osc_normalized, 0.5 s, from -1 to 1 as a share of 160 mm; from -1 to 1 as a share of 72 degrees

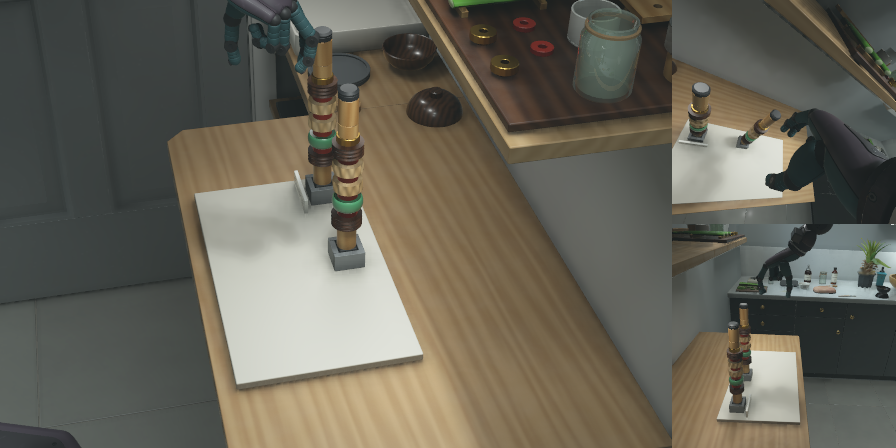R 546 122 354, 1 0 -100, 100 3 1, 70, tips 15 4 125, 24 90 125, 6 90 125, -10 41 66, -21 39 60. Base. Camera 815 -1091 1061, -12 78 -62, 99 15 1

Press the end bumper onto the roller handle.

[-0.275, -0.066, -0.009, 0.000, 0.000, 0.000, -0.47, 0.000, 0.000, 0.000, 0.000, 0.000, 0.000, 0.000, 0.000, 0.000, 0.000, 0.000, 0.000, 0.000, 0.000, 0.000, 0.000, 0.000, 0.000]
